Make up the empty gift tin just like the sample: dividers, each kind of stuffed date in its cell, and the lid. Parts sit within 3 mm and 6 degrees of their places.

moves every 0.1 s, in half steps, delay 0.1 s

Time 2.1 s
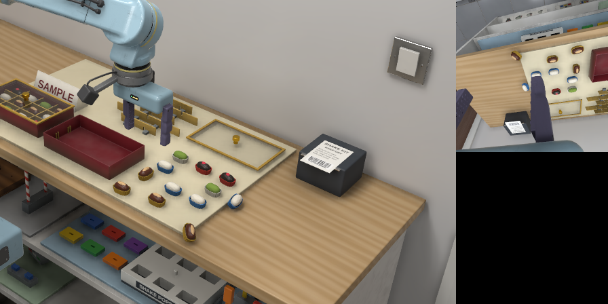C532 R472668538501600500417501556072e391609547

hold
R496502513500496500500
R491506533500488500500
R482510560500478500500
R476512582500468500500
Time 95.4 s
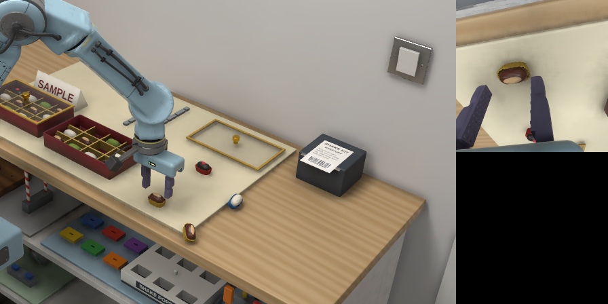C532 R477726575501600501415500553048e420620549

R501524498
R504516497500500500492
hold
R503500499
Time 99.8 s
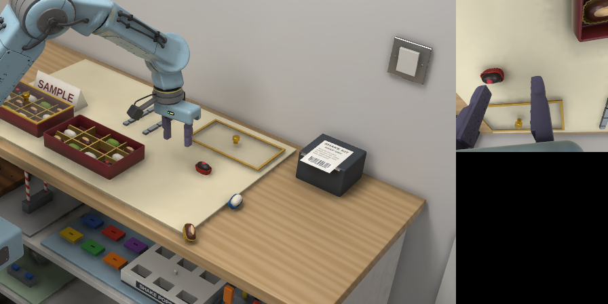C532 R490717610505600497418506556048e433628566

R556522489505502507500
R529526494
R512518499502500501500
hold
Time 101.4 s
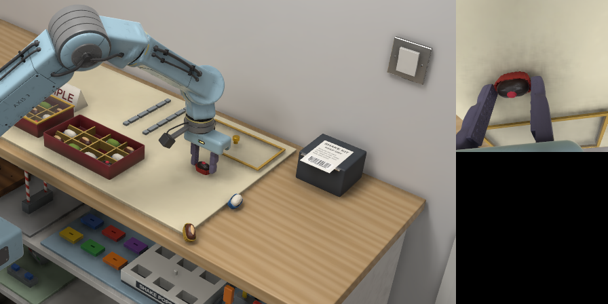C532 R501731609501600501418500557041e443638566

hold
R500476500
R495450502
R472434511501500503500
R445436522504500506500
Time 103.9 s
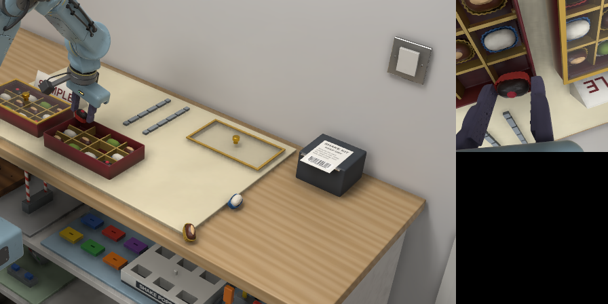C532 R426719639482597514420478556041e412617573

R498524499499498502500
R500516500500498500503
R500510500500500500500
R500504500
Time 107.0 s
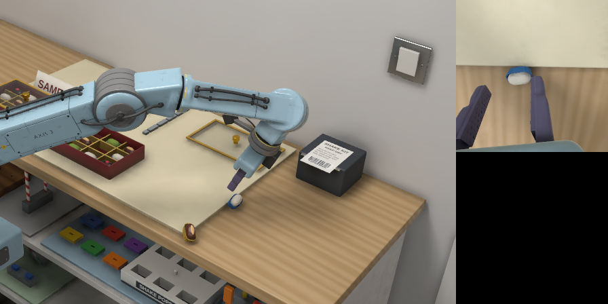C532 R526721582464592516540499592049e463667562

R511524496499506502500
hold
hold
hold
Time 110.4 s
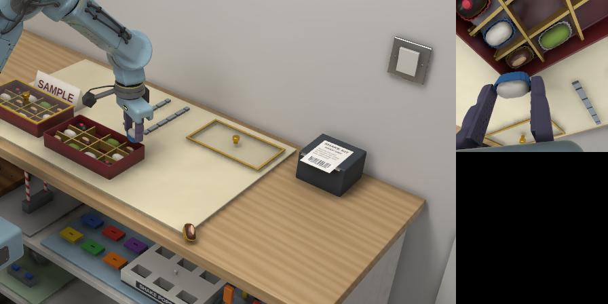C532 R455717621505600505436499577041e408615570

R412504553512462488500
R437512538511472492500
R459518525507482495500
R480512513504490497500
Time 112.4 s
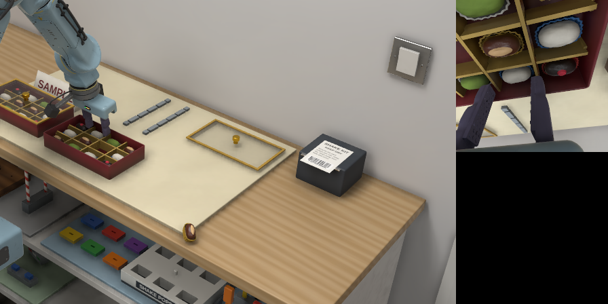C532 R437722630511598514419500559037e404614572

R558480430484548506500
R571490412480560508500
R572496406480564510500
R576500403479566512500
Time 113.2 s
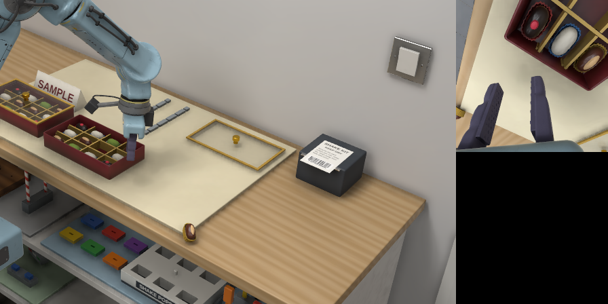C532 R466719595492598485490515598034e414617568

R571500408490564522500e575540470
R570500410493564523500
R574500411495566524500
R574500411498566523500
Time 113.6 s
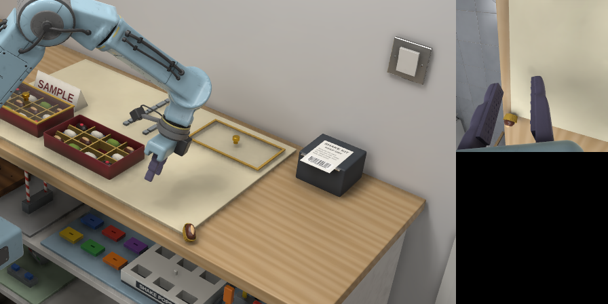C532 R484719572465593489540525588034e434629561

R573500413500566522500
R575500414505564522500
R575502419507564521500
R571510421510562520500
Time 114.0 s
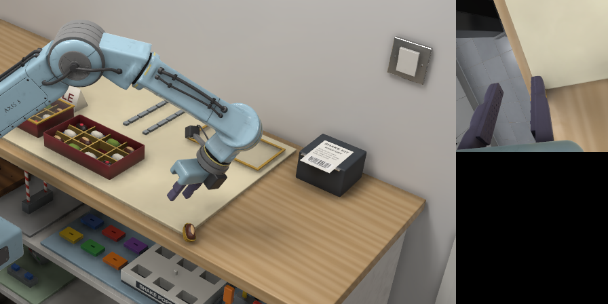C532 R498718556451587508569533565034e446640553

R561522434510554516500
R536534462506534510500
R512538488505514504500
R502526501502504501500
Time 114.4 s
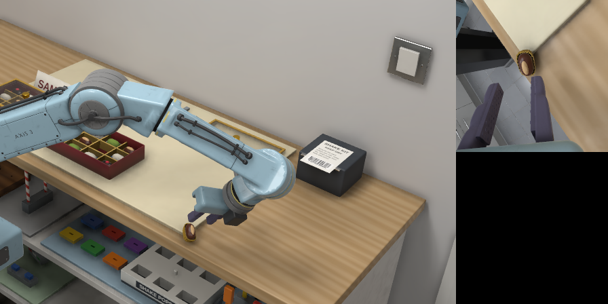C532 R509725545448580530583538541034e458659541

hold
hold
hold
R492516507
R482530514501500503500e498498499
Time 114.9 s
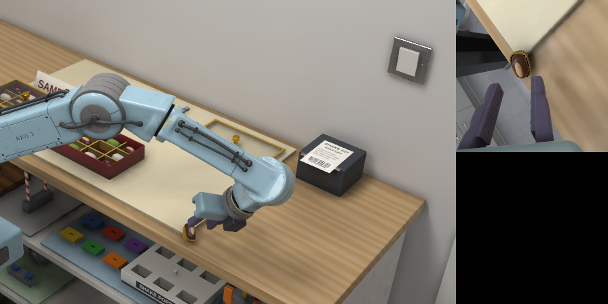C532 R509726545448580531583538541034e458659542

R480532513
R482526509
R485516508
R489510504499500502491
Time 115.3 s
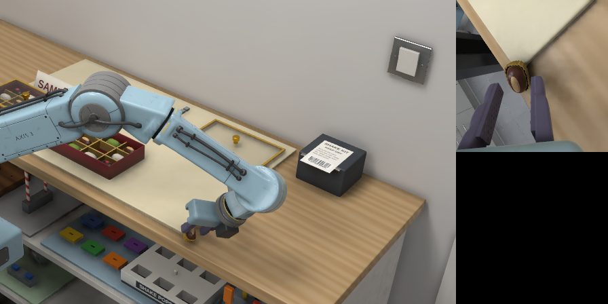C532 R505733548447579531583539541034e458658542

R494504499
R496502498
hold
hold
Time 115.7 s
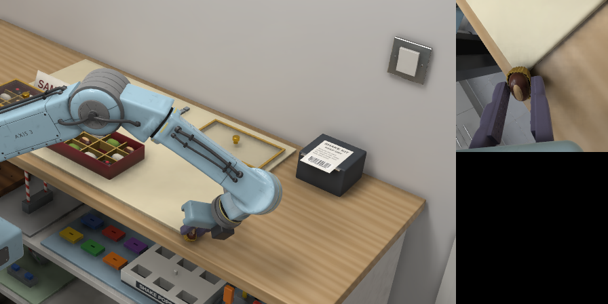C532 R503734547447579531582540541025e457657542

hold
R500476500501498498500
R498450504499496497500
R485428517495490491500
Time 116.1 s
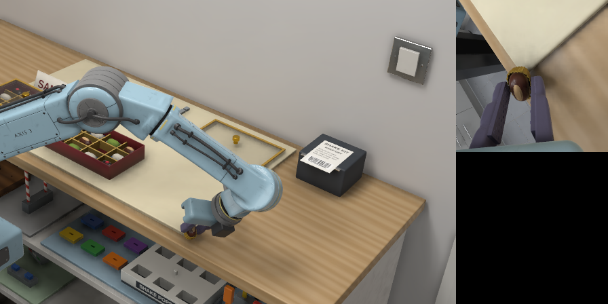C532 R503730547447579530582539542025e457656542

R469424536492484485500
R447446563490478480500
R431480582490476480500
R422496596490474480500
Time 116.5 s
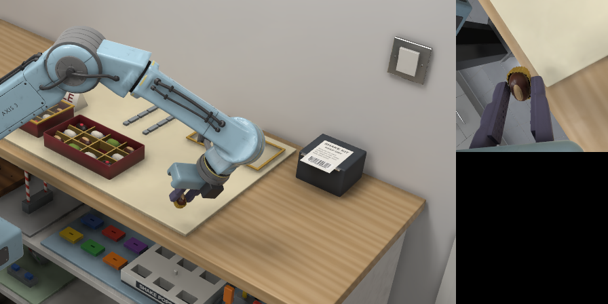C532 R493717560456588517580530552025e442636553

R422500593491476478500e425432550
R423500594493476479500
R423500594493476477500
R422500596493476477500
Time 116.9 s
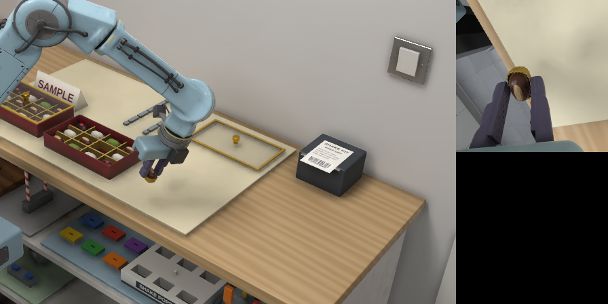C532 R478717578467594507575522563025e429625561

R422500596495476478500
R425500595495476478500
R425500595498476477500
R429500588500478478500
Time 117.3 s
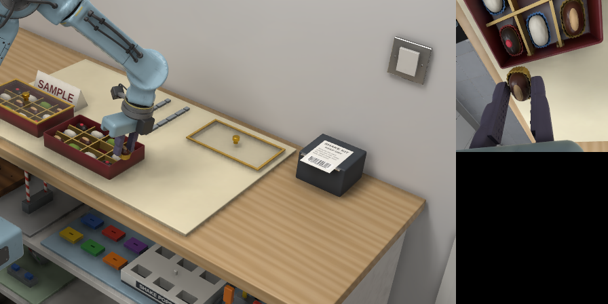C532 R460718599484599499565511575025e413617570

R437504579498480481500
R456512559498484486500
R473518538500488491500
R488514516
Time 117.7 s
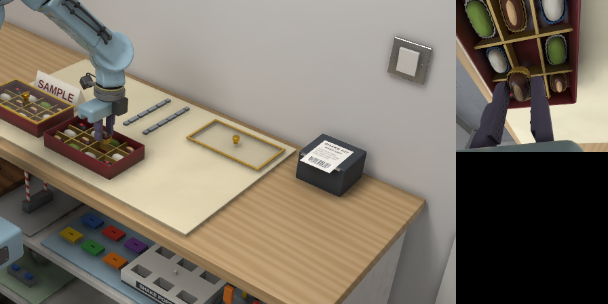C532 R448719614497600497555504583025e403614575

R496504505501498498500
hold
hold
R500504500
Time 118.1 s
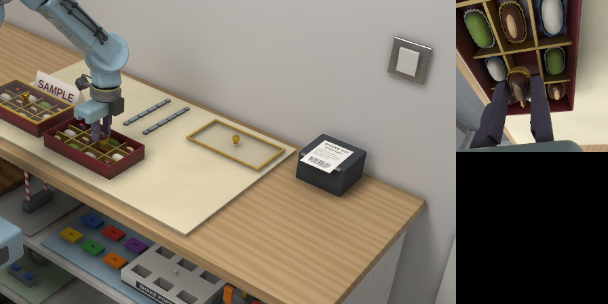C532 R447720616499600498554503584025e402614577

R500518500498500504500
R500530500497498507500
R502530501
R500518500499500502503
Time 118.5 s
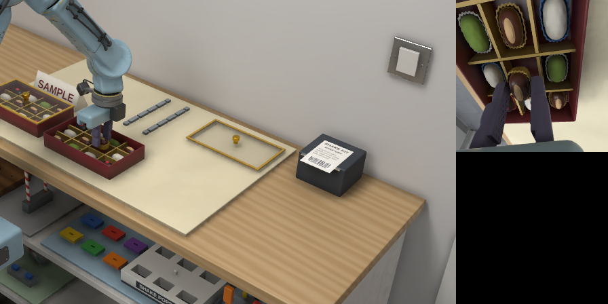C532 R447725616496600496553506585025e406616579

R500508500
hold
hold
hold
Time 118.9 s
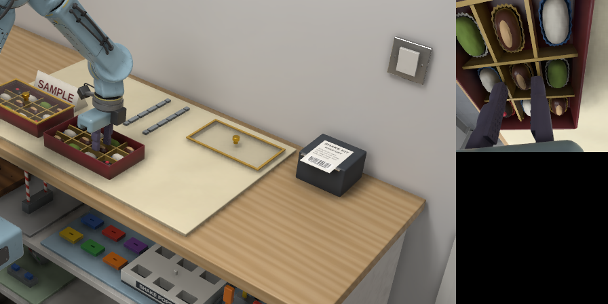C532 R447727616495600496553506585028e407616580

R502478501
R512456503
R545456513501500498500e508502488
R584470523501502498500
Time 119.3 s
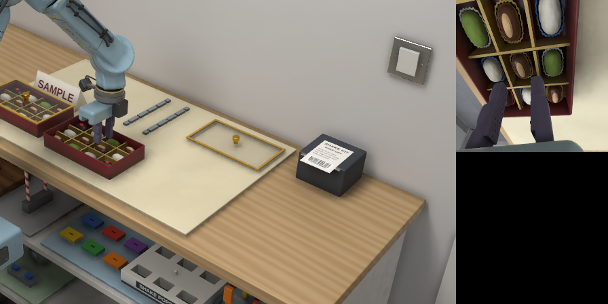C532 R451719617496600496553505585028e406616578

R610486529503502499500
R621496534504502497500
R623502535
R623502535502502496500
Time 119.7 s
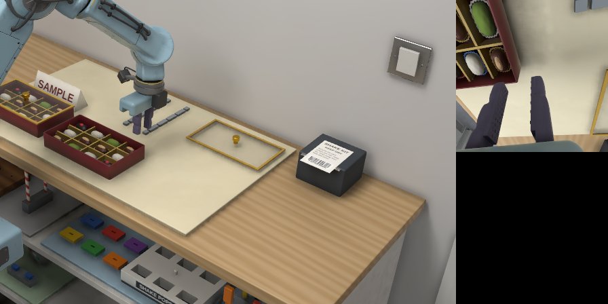C532 R476718624497600497554504584028e421625583

R626502534
R622502532502502496500
R612502530
R601502526504502497500
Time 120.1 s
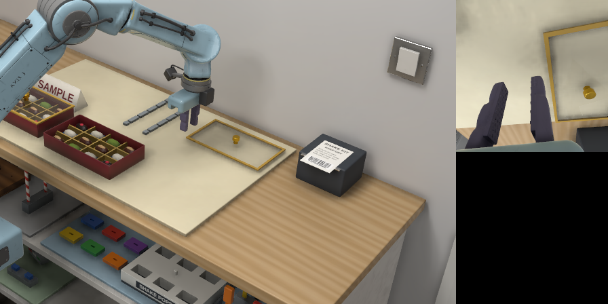C532 R499718631498600498555503583028e433636589

R590504526504502497500
R578508522502502496500
R566510519
R558514517
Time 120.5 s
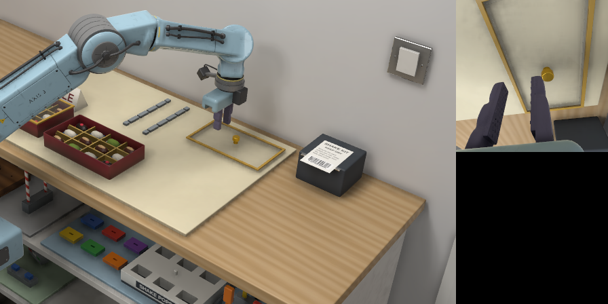C532 R517719636500600499556501583028e446654595

R541528511503500499500
R523534507
R510520503501502498500
hold
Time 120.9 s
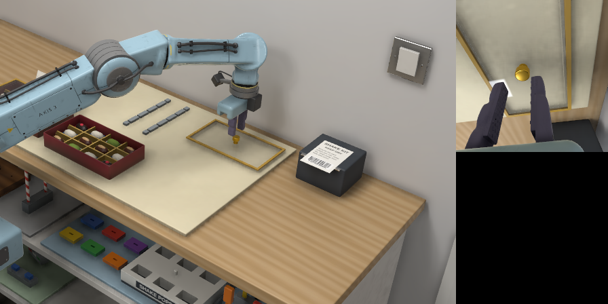C532 R525724638500600500557500582028e453669598

hold
hold
R498512499
R496522498
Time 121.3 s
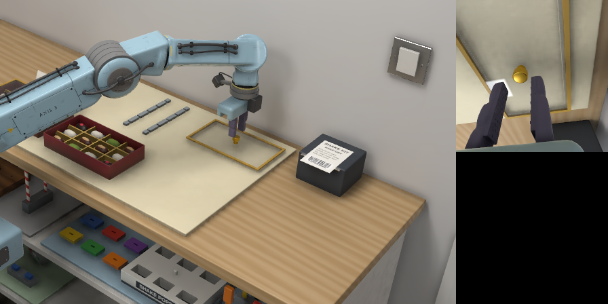C532 R525724638501600500557500582028e453669598

R497526496
R497522496
R497516496
R499510497
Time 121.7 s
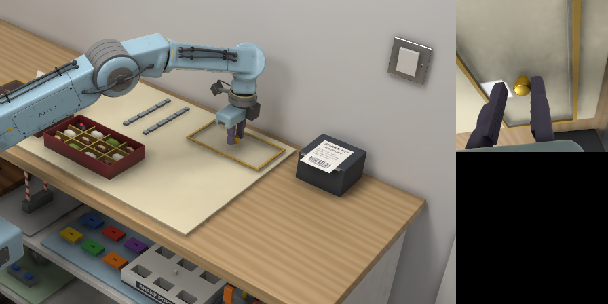C532 R524730637501600500557500582028e453668598

hold
hold
R500500500500500500472
hold
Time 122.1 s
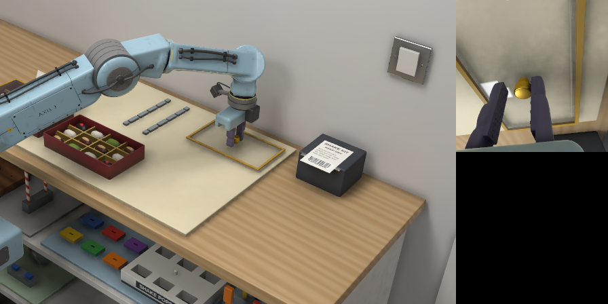C532 R524730637501600500557500582027e453668597

hold
hold
hold
hold
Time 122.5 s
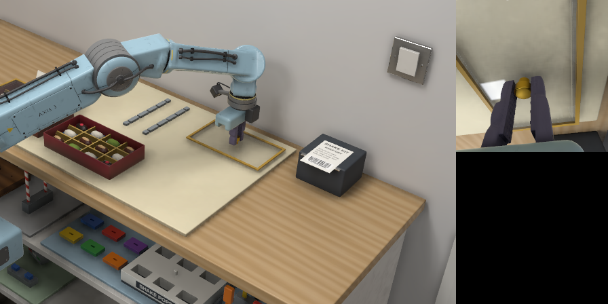C532 R524730637501600500557500582017e453668597

hold
hold
R500478500
R496454500
R478432496
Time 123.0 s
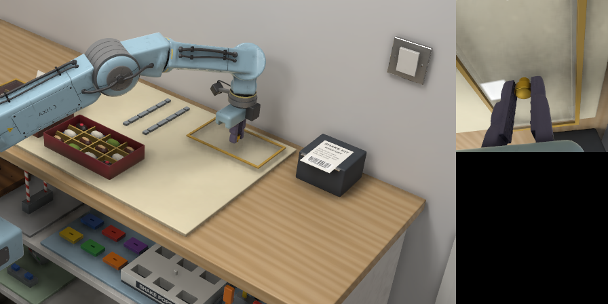C532 R524726637501600500557499582017e453666597

R458426491
R440446486e454406471
R430478484
R426494484
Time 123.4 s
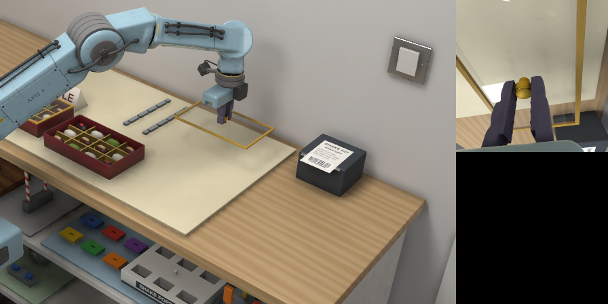C532 R513715634501600500557499582017e443648592

R410494483
R397496479
R390498475
R385498476
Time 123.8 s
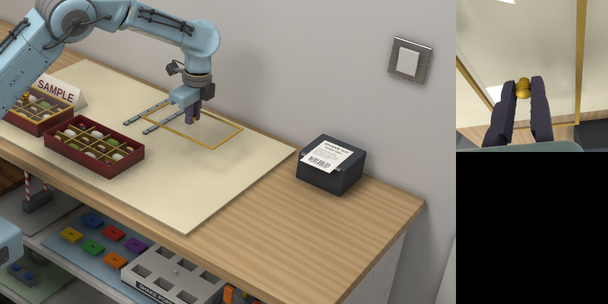C532 R495715631501600501557499582017e433635588

R380498473
R380498473
R381498476
R383498475
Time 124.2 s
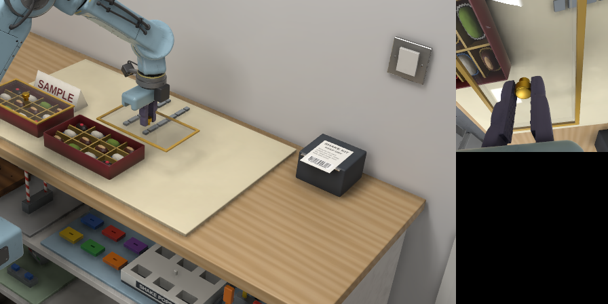C532 R466714624501600501557499582017e411618580

R390500475
R401504479
R426512484
R452518490
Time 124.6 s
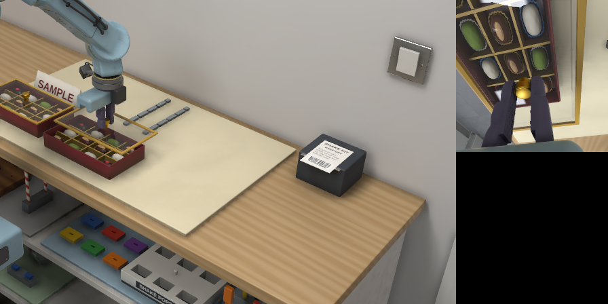C532 R446715620501600501557499582017e400613576

R478516496
hold
hold
R500500500
hold
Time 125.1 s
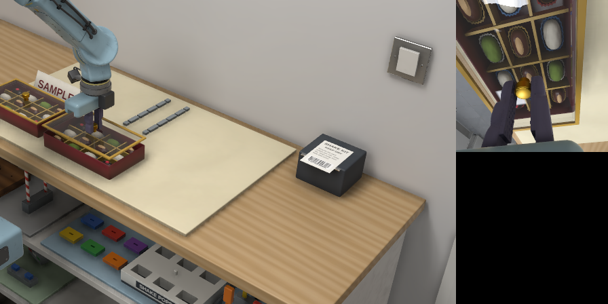C532 R442718618500600501557499582017e398612575

R500504500
R500512500
R500514500
R500510500
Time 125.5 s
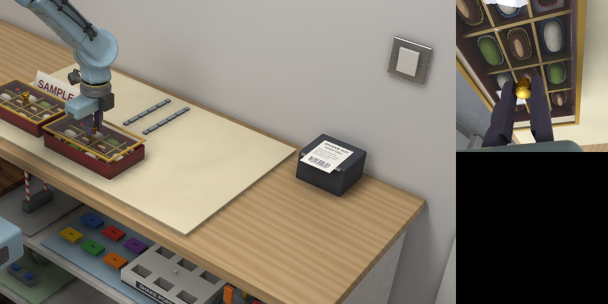C532 R442720618500600501557499582017e398612576

R500508500
R500508500
R500508500
R500506500
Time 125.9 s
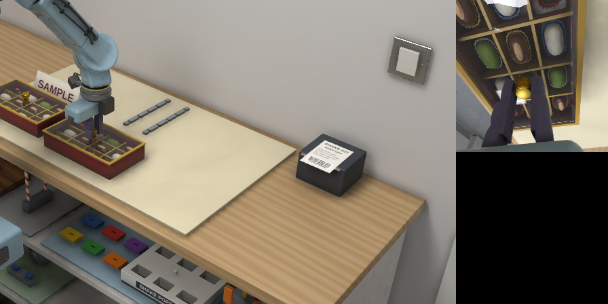C532 R442722618500600501557499582017e400613577

R500504500
hold
hold
R500500500
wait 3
R500500500500500500513
R500502500
hold
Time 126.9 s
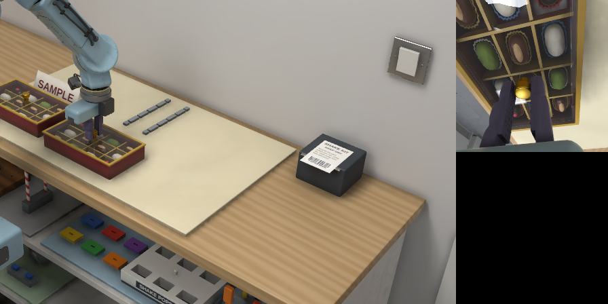C532 R442722618500600501557499582022e400613577

R500502500
R498498499500500500540
R495480497500500500540
R492458494500500500536
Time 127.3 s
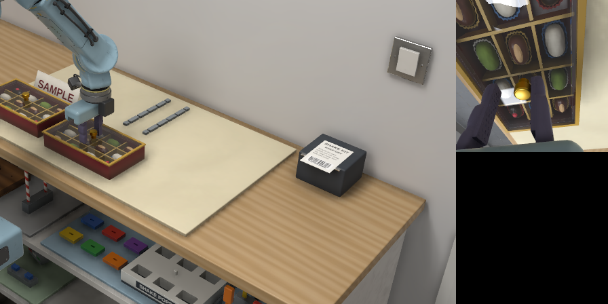C532 R441721618500600501557499582048e399613576

R486430487
R484412483
R484402483
R488404488
